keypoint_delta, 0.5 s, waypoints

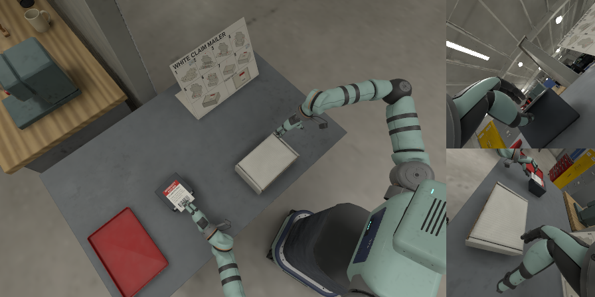R 287 936 439, 23 97 6, -94 24 -24, 81, tips 13 -11 103, 18 89 104, 4 90 105. L -135 1007 141, -62 51 59, 37 86 -36, 30, tips 13 -18 105, 18 -61 105, 4 -61 105. Base. Camera 1887, 0 93 36, 100 0 0

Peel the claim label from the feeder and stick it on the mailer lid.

R500500500t500500500i500500500m500500499 L488501512499496500502504497t500500500i500501500m500500500 B500500501
